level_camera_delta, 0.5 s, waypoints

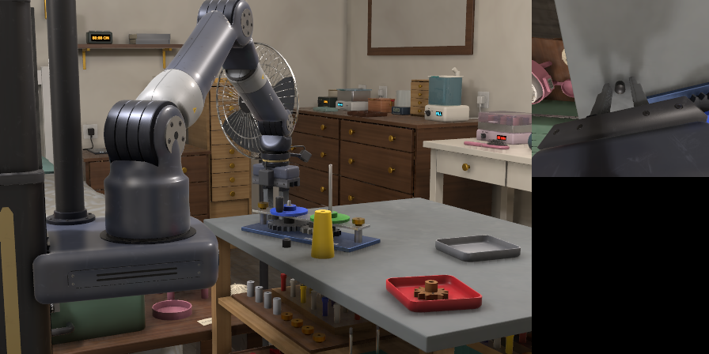R 23 376 1809, 1 100 0, 74 0 -67, 34. Base. Camera 389, 0 16 99, 100 1 0

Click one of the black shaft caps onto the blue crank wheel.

R500500500500500500466
